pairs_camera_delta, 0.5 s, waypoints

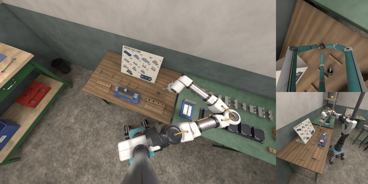R 323 -46 981, 10 -3 99, -30 95 6, 36, tips 0 -25 199, 21 13 200, -21 12 199. Base. Camera 940, -1 -37 -93

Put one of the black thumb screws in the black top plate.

position x=+8 y=+5 z=+28 rotation rx=-0.1 ry=-0.7 rz=-1.6 grip=+1 thumb thumb_x=+0 thumb_y=+0 thumb_z=+0 index index_x=+0 index_y=+0 index_z=+0 middle middle_x=+0 middle_y=+0 middle_z=+0 | base forward=+0 left=+0 turn_left=+0.0
